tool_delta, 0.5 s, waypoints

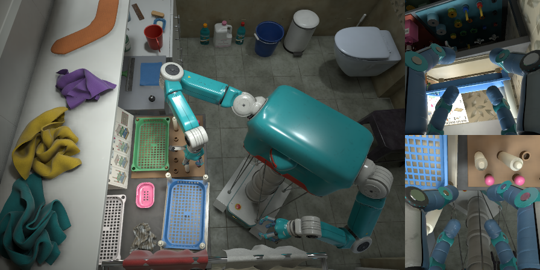R -29 1070 383, -9 100 -1, 68 7 73, 43, tips 0 -28 123, 29 0 123, 0 29 123, -29 0 123. L 287 1192 98, -65 76 1, 39 34 -85, 50, tips 0 32 123, 32 0 123, 0 -32 123, -32 0 123. Base. Camera 1316, 1 91 42, 100 -1 0

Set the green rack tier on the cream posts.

R616514523508508499501t500500500i500500500m500500500r500500500 L500500500500500500501t500500500i500500500m500499500r501500500 B500500500
